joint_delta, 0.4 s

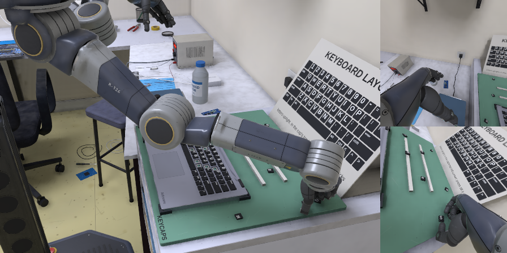R joints 46 63 -3 18 41 -78 -89, 556 -530 12, 0 0 -100, 81 59 0, 15, tips 17 26 106, 17 68 108, 6 43 75, -10 40 66, -22 39 60. L joints -62 84 70 127 -54 -95 -20, 452 136 283, 16 -48 -86, -91 -41 6, 96, tips 15 12 123, 21 -106 124, 4 -106 125, -13 -107 122, -28 -104 102. Torso joints 662. Base. Camera 46 -962 607, 36 77 -53, 90 -43 0

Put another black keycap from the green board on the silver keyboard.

R500502501487501509493501t500500500i500500500m500500500r499500500l500500500 B500500500
